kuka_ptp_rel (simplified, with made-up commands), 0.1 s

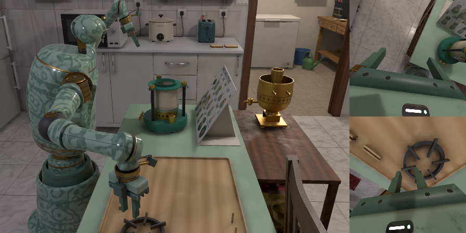R joints 115 103 -94 66 -131 114 61, 291 -747 74, 0 1 -100, 70 -72 -1, 34. L joints 161 74 -94 121 161 -135 100, 415 341 346, 42 0 -91, -1 -100 0, 110. Torso joints 180. Base. Camera 272 -1500 705, 18 90 -41, 98 -19 1

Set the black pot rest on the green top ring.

R: PTP_REL {A1 0.08, A2 0.14, A3 -0.29, A4 0.07, A5 0.29, A6 -0.49, A7 0.42}
R: GRIP(33.5)
